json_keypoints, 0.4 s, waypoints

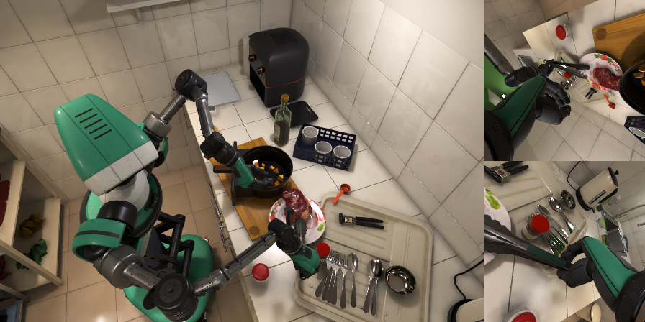R 651 -202 124, -12 -15 -98, 98 -17 -9, 9, tips 15 33 124, 22 58 125, 7 57 125, -10 43 56, -22 42 51. L 525 41 298, 84 35 -41, -9 84 53, 3, tips 16 -39 122, 21 -56 124, 4 -58 124, -12 -60 121, -27 -62 109. Base. Camera 509 -565 1123, -6 63 -77, 100 6 -4
{"right": {"points": [665.6, -184.7, 241.5, 637.0, -199.8, 125.0, 665.7, -204.9, 122.3], "thumb": [14.9, 33.4, 123.5], "index": [22.0, 58.1, 124.5], "middle": [6.6, 57.3, 124.9], "ring": [-9.7, 43.0, 55.6], "little": [-22.0, 41.8, 50.8]}, "left": {"points": [423.4, -1.0, 346.8, 523.5, 50.6, 303.7, 525.6, 31.5, 291.8], "thumb": [15.5, -39.2, 122.1], "index": [21.0, -55.9, 124.1], "middle": [4.1, -57.7, 124.3], "ring": [-12.3, -60.0, 121.4], "little": [-27.5, -61.8, 109.3]}, "base": [0.0, 0.0, 0.000]}

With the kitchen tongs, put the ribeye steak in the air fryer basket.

{"right": {"points": [666.0, -192.3, 225.6, 641.4, -208.0, 108.8, 661.0, -211.4, 106.8], "thumb": [18.6, 47.3, 118.6], "index": [21.6, 47.1, 120.5], "middle": [6.4, 52.6, 122.0], "ring": [-9.8, 43.2, 55.4], "little": [-21.7, 41.8, 50.8]}, "left": {"points": [462.0, 8.4, 363.6, 545.6, 72.5, 304.3, 553.1, 46.1, 293.6], "thumb": [14.8, -34.4, 124.5], "index": [20.9, -58.8, 125.8], "middle": [4.2, -59.2, 125.2], "ring": [-12.3, -59.9, 121.5], "little": [-27.5, -61.7, 109.3]}}
